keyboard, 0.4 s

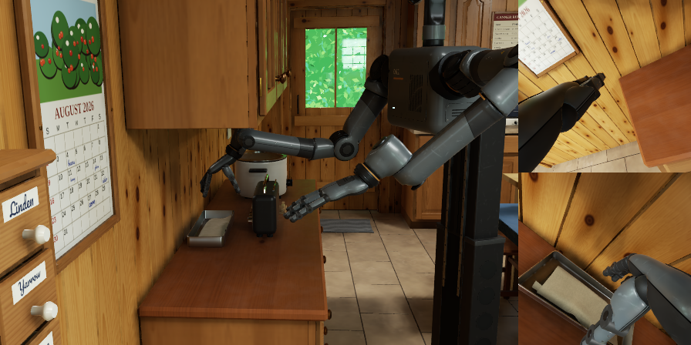R -144 456 1889, 8 100 0, -100 8 5, 96, tips 17 -13 122, 29 105 124, 6 108 125, -18 107 121. L 159 387 1255, -16 98 12, 98 14 13, 28, tips 58 -103 74, 33 -143 96, 6 -153 101, -22 -144 97. Base. Camera 1519, 0 20 98, 100 2 0

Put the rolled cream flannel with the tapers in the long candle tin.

esc
